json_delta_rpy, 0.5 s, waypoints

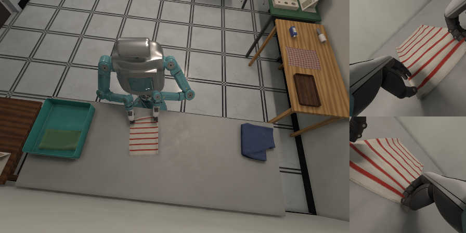R 381 -91 817, -1 0 -100, 100 0 -1, 1, tips 16 39 123, 21 55 124, 4 55 124. L 367 106 843, 0 -2 -100, -100 -1 0, 33, tips 15 -24 124, 21 -71 125, 4 -72 125. Base. Camera 927 160 2195, -38 8 -92, 6 100 6

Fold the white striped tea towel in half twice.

{"right": {"position": {"x": -0.1, "y": -0.2, "z": -0.8}, "grip": 0.00, "thumb": {"thumb_x": 1.2, "thumb_y": 14.2, "thumb_z": -5.3}, "index": {"index_x": -0.9, "index_y": -9.4, "index_z": -3.8}, "middle": {"middle_x": -0.5, "middle_y": -3.5, "middle_z": -2.3}}, "left": {"position": {"x": -2.4, "y": 4.2, "z": -18.2}, "rotation": {"roll": -0.8, "pitch": 0.3, "yaw": 0.4}, "thumb": {"thumb_x": -0.2, "thumb_y": 0.9, "thumb_z": 0.0}, "index": {"index_x": 0.5, "index_y": -0.2, "index_z": 0.0}, "middle": {"middle_x": 0.0, "middle_y": 0.1, "middle_z": 0.0}}, "base": {"forward": 0.2, "left": -0.1, "turn_left": 0.0}}
